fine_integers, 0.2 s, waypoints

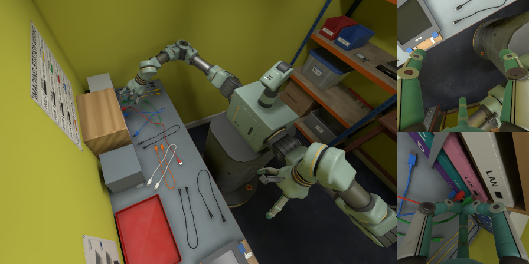R 564 -459 939, 61 -8 -79, 28 -91 31, 1, tips 0 -9 133, 5 4 130, -9 6 133. L 270 334 1126, 0 0 -100, 0 -100 0, 142, tips 0 82 147, 71 -41 147, -71 -41 147. Base. Camera 629 328 1714, -34 -45 -82, -86 50 9
56409,-45871,93940,27308,5507,8971,97,0,-876,13330,468,357,13048,-877,631,13335,27018,33402,112569,-31387,-2,-16,14210,0,8201,14657,7108,-4106,14653,-7107,-4104,14654,0,0,0

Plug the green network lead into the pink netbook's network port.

56348,-45880,93917,27315,5516,8968,39,0,-329,13007,168,157,12848,-77,31,12735,27017,33403,112567,-31387,-4,-17,14210,0,8202,14656,7110,-4106,14652,-7110,-4106,14652,-19,1,-1
